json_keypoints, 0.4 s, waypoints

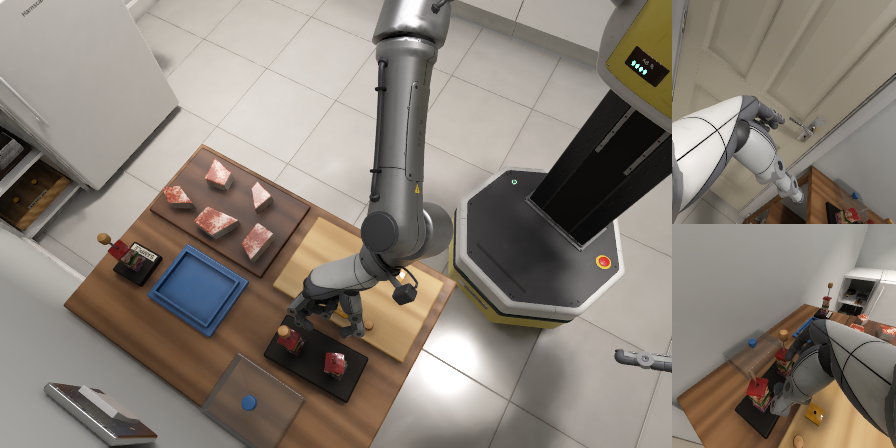R 817 -48 117, 44 37 -82, 65 -76 0, 25, tips 15 22 122, 17 79 124, 7 47 80, -11 43 71. L 582 282 240, 78 -51 -37, -55 -84 2, 104, tips 9 10 133, 25 -112 135, 7 -113 135, -11 -113 131. Camera 862 91 834, -22 -35 -91, -79 61 -5
{"right": {"points": [764.4, -91.6, 215.2, 802.5, -30.7, 116.5, 831.3, -64.8, 116.6], "thumb": [15.1, 22.5, 122.0], "index": [16.7, 79.4, 123.6], "middle": [7.0, 47.2, 79.9], "ring": [-10.6, 43.5, 71.2]}, "left": {"points": [489.0, 344.0, 284.3, 548.3, 230.5, 241.6, 615.8, 334.1, 239.0], "thumb": [8.8, 9.9, 133.1], "index": [24.9, -112.5, 134.8], "middle": [6.5, -112.5, 135.3], "ring": [-11.4, -113.2, 131.3]}}

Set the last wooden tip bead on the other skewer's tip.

{"right": {"points": [769.4, -79.1, 200.0, 797.8, -16.1, 99.4, 830.3, -46.5, 99.4], "thumb": [15.2, 22.4, 122.1], "index": [16.6, 79.5, 123.6], "middle": [7.0, 47.3, 79.4], "ring": [-10.6, 43.5, 70.6]}, "left": {"points": [489.2, 343.8, 284.2, 548.5, 230.4, 241.5, 616.0, 334.0, 238.9]}}
